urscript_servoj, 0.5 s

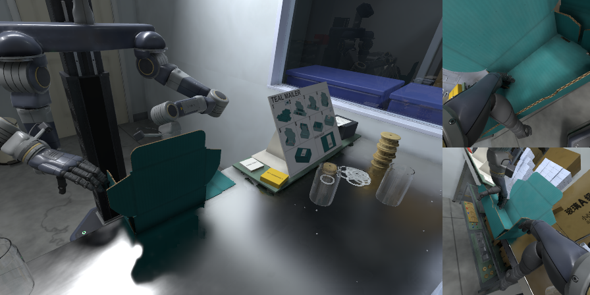R joints 41 6 -13 126 53 -100 -46, 387 -186 837, 23 20 -95, 68 66 30, 96, tips 15 -23 117, 21 114 119, 4 115 121, -13 115 117, -28 109 99. L joints 34 62 -91 107 35 -85 67, 453 71 770, -13 1 -99, -99 5 13, 96, tips 15 14 120, 21 -110 121, 4 -113 119, -13 -109 120, -28 -106 101. Torso joints 465. Base. Camera 1018 -271 1275, -63 60 -49, 67 74 5
servoj([0.7124, 0.0994, -0.2333, 2.2055, 0.9201, -1.7469, -0.8061]) # right
rq_move(0) # right
set_thumb([0.015, -0.023, 0.117]) # right
set_index([0.021, 0.114, 0.119]) # right
set_middle([0.004, 0.115, 0.121]) # right
set_ring([-0.013, 0.115, 0.117]) # right
set_little([-0.028, 0.109, 0.099]) # right
servoj([0.5999, 1.0824, -1.5909, 1.8594, 0.6141, -1.4899, 1.1752]) # left
rq_move(0) # left
set_thumb([0.015, 0.014, 0.120]) # left
set_index([0.021, -0.110, 0.121]) # left
set_middle([0.004, -0.113, 0.119]) # left
set_ring([-0.013, -0.109, 0.120]) # left
set_little([-0.028, -0.106, 0.101]) # left
set_torso([0.465])
set_base([0.000, 0.000, 0.0000])

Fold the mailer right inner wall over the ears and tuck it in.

servoj([0.7077, 0.3277, -0.3071, 2.0146, 1.0402, -1.8053, -0.8652]) # right
rq_move(21) # right
set_thumb([0.015, -0.011, 0.123]) # right
set_index([0.021, 0.091, 0.125]) # right
set_middle([0.004, 0.089, 0.125]) # right
set_ring([-0.013, 0.091, 0.122]) # right
set_little([-0.028, 0.098, 0.106]) # right
servoj([0.5993, 1.0717, -1.5941, 1.8230, 0.6529, -1.4772, 1.1485]) # left
set_middle([0.003, -0.113, 0.122]) # left
set_ring([-0.013, -0.109, 0.121]) # left
set_base([0.000, 0.000, -0.0002])
